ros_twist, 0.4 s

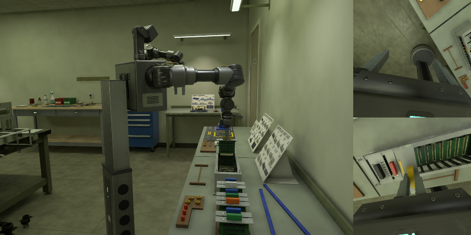R 542 -186 223, 0 0 -100, -62 -78 0, 13. L 520 361 478, 0 0 -100, 0 -100 0, 110. Base. Camera -549 -1491 605, 48 86 -15, 87 -49 -2

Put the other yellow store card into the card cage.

right_twist: {linear: {x: 0.000, y: -0.001, z: -0.130}, angular: {x: 0.00, y: 0.00, z: 0.00}}
right_gripper: {position: 0.000}
left_twist: {linear: {x: 0.000, y: 0.000, z: 0.000}, angular: {x: 0.00, y: 0.00, z: 0.00}}
left_gripper: {position: 0.110}
cmd_vel: {linear: {x: 0.000, y: 0.000}, angular: {z: 0.000}}
